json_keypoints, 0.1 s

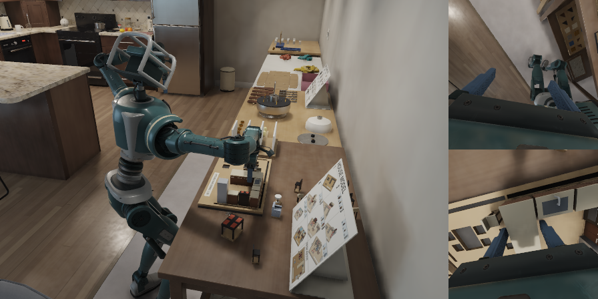R 387 -324 66, 0 -1 -100, -71 -71 1, 66. L 255 330 322, 0 0 -100, 0 -100 0, 110. Base. Camera -426 -1326 855, 49 74 -46, 84 -55 1
{"right": {"points": [387.3, -322.8, 185.7, 417.1, -293.4, 65.3, 356.5, -354.1, 66.0]}, "left": {"points": [254.8, 329.8, 441.6, 254.9, 264.8, 321.6, 254.8, 394.8, 321.6]}, "base": [0.0, 0.0, 0.000]}

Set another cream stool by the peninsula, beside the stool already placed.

{"right": {"points": [387.1, -322.8, 222.7, 417.1, -293.4, 102.4, 356.5, -354.1, 103.0]}, "left": {"points": [254.5, 330.0, 441.7, 254.7, 264.9, 321.7, 254.5, 394.9, 321.7]}}
